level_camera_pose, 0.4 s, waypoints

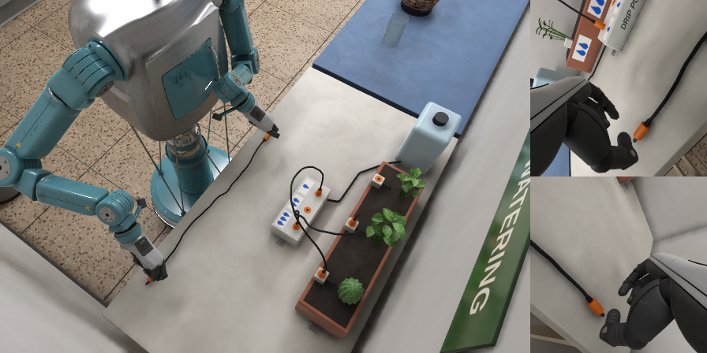R -290 1028 266, -22 93 -29, 80 0 -60, 14, tips 17 27 106, 17 67 108, 6 43 74. L 29 1029 740, 21 94 28, -81 0 59, 14, tips 18 -27 107, 17 -67 108, 6 -44 74. Base. Camera 1914, 2 88 48, 100 -2 0
R427757317478593471580500440014t500500500i500500500m500500500 L507757435521594528419500559014t500500500i500500500m500500500 B500500500

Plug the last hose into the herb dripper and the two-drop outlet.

R428769316474589462583500444014t501500500 L508769435525589537417500556013
